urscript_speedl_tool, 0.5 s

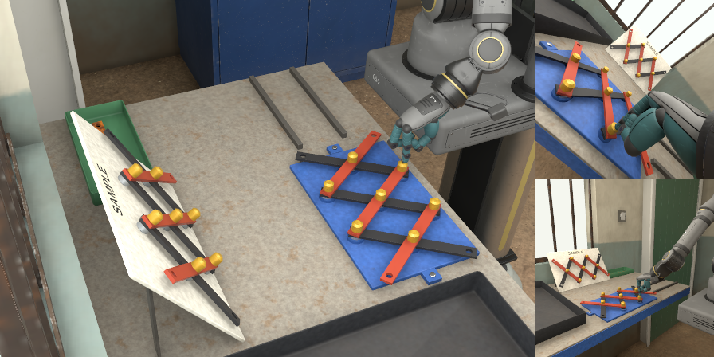R 245 780 941, -17 98 -9, -91 -19 -37, 0, tips 18 37 67, 15 39 104, 5 37 62. Base. Camera 830, 1 66 75, 100 -2 0

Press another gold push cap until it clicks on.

speedl(in_tool([-0.006, 0.019, -0.042, 0.00, 0.00, 0.00]), a=5)
rq_move(255)
set_thumb([0.000, 0.000, 0.000])
set_index([0.000, 0.000, 0.000])
set_middle([0.000, 0.000, 0.000])
set_base([0.000, 0.000, 0.000])
